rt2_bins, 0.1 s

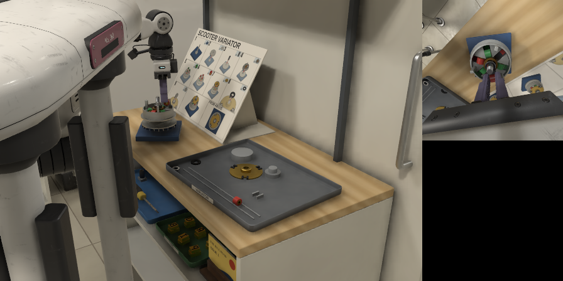R 777 -131 119, 0 -1 -100, 98 18 0, 13. Base. Camera -541 -380 558, 91 8 -40, 8 -100 -1

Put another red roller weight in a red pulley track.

0 128 128 124 128 128 128 239 128 128 128
